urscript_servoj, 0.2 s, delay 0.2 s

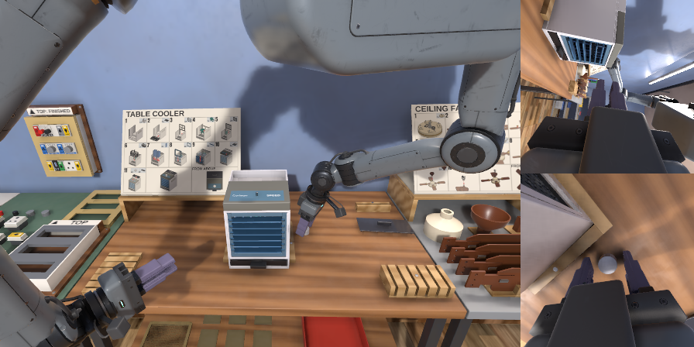R joints -3 14 -28 77 -20 -50 12, 373 -129 22, 21 16 -97, 59 -81 -1, 50. L joints -12 51 -60 62 27 81 129, 203 299 169, 38 -92 7, -2 7 100, 11. Torso joints 682. Base. Camera -309 277 608, 84 -32 -44, -36 -93 -3
servoj([-0.0473, 0.2461, -0.4959, 1.3372, -0.3505, -0.8804, 0.2170]) # right
rq_move(118) # right
servoj([-0.2019, 0.8921, -1.0467, 1.0904, 0.4794, 1.4071, 2.2578]) # left
rq_move(225) # left
set_torso([0.682])
set_base([0.000, 0.000, 0.0000])

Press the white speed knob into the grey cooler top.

servoj([-0.0393, 0.2414, -0.5035, 1.3147, -0.3395, -0.8657, 0.2106]) # right
rq_move(205) # right
set_base([0.000, 0.000, -0.0004])
